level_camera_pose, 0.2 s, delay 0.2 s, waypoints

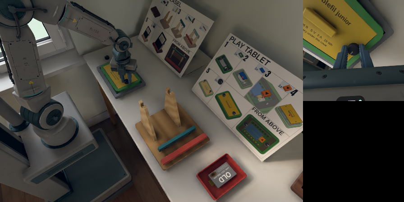R -132 667 625, 0 100 0, 98 0 -18, 24. Camera 1473, -1 80 60, 100 2 0
R467667406500600500598500482024

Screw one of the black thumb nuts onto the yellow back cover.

R467667406500600500598500482034
